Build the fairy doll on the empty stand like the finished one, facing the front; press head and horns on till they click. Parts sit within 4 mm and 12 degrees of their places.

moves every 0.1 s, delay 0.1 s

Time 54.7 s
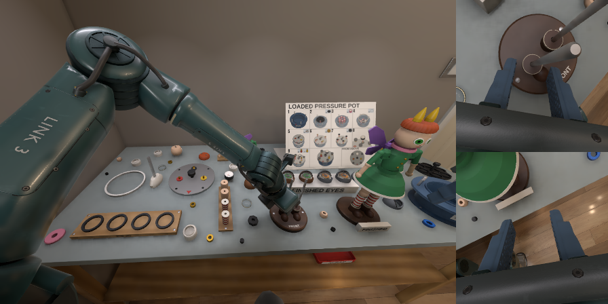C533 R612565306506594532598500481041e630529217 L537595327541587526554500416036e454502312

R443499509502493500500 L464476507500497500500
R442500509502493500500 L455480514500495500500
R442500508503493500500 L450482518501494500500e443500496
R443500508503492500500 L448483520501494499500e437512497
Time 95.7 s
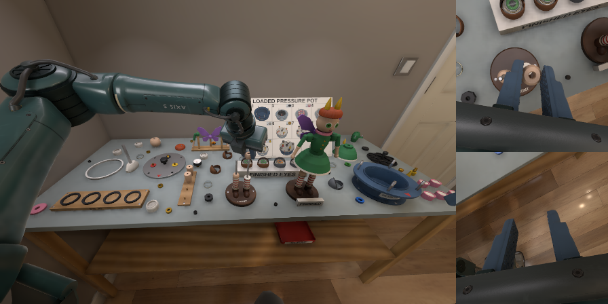C533 R622566304506595529598500479035e631534217 L512566351523587544589500453021e425512316

hold
hold
hold
L500501500500499500500
L500502500
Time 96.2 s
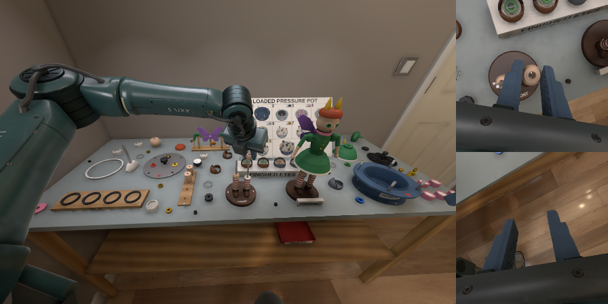C533 R622566304506595529598500479035e631534217 L513568352523587544589500454021e426513316

L500503499
L499504499
L499505500
L500505500
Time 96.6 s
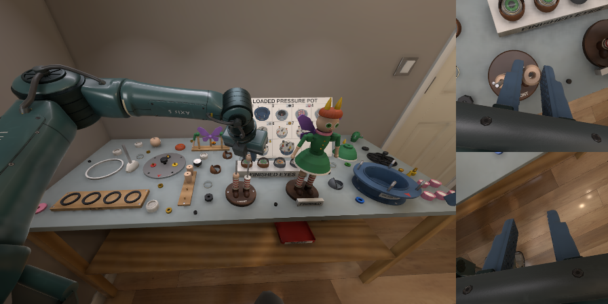C533 R622566304506595529598500479035e631534217 L512569352523587544589500454021e426514317

L500505500
L500504500
L500502500
hold
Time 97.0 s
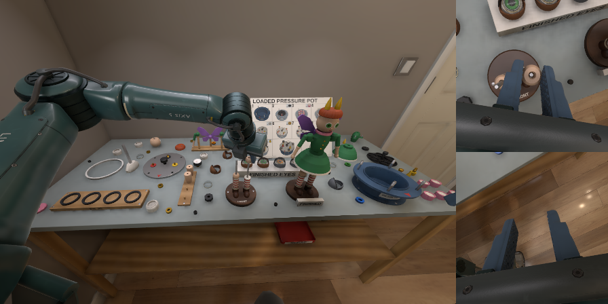C533 R622566304506595529598500479035e631534217 L512571352523587545589500454021e426515317

hold
L500506500
L500515500
L500527500
L500537500
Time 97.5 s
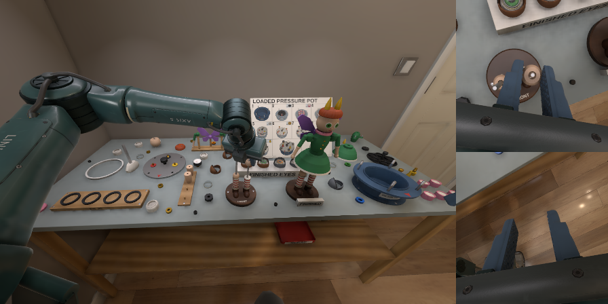C533 R622566304506595529598500479035e631534217 L513575352523587544589500454021e427516318

L500536500
L500524500
L500511500
hold
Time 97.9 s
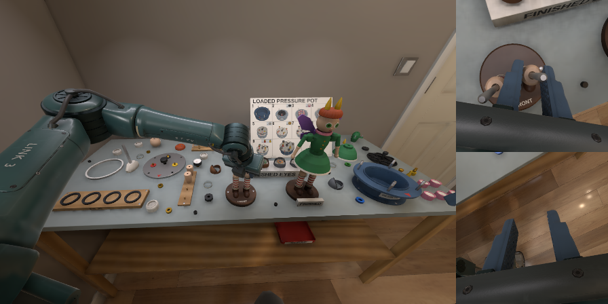C533 R622566304506595529598500479035e631534217 L512588352523587544589500454021e428522320

hold
L500500500499500500510
hold
hold
L500500500
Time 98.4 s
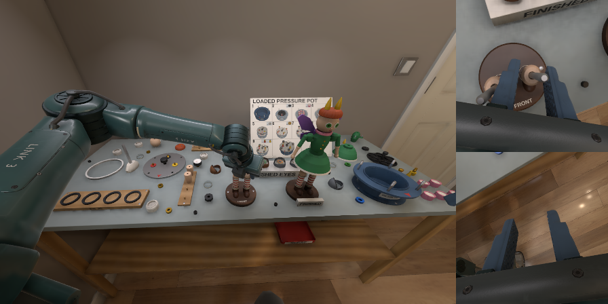C533 R622566304506595529598500479035e631534217 L512588352523587544589500454031e428523320

L500499500
L498493497
L496486493
L494478488
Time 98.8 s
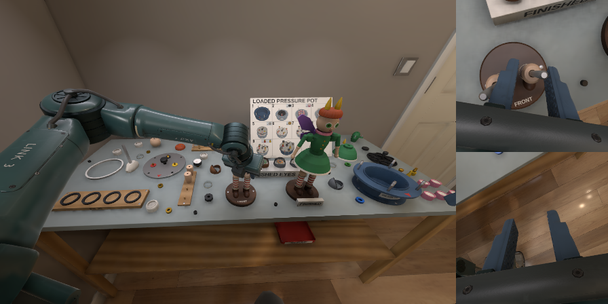C533 R622566304506595529598500479035e631534217 L512586351523587544589500454031e427522319

L493473486
L493475488
L495482490
L497491495e497493497
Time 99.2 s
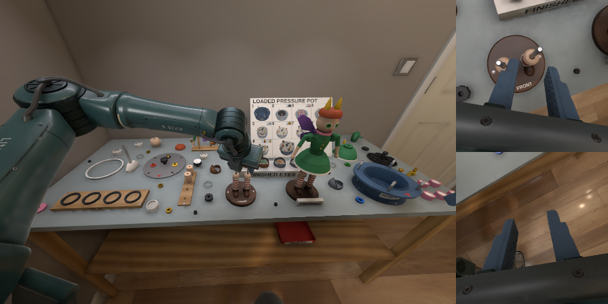C533 R622566304506595529598500479035e631534217 L509576346523587544589500454031e423518317

L499496498e499494498
hold
hold
L488502503500500500515
